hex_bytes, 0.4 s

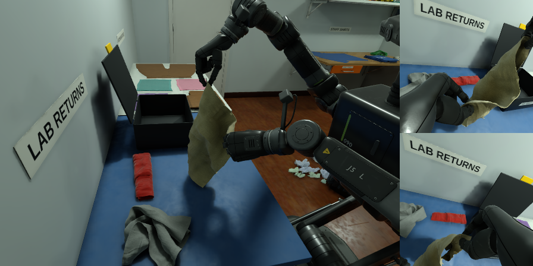R 34 203 608, 3 98 -21, -99 7 15, 0, tips 15 41 123, 16 55 124, 6 45 63, -10 43 56, -22 42 51. L 108 343 506, -17 60 78, 98 -2 22, 0, tips 15 -40 124, 17 -53 125, 7 -45 63, -10 -43 56, -22 -42 51. Base. Camera 577, 3 53 84, 100 -5 0

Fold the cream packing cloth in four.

68271580785081D6FDFFF8008008008008008008008008008008008008008008008E98B66ED7D95F87F1FFF800800800800800800800800800800800800800800800800800800
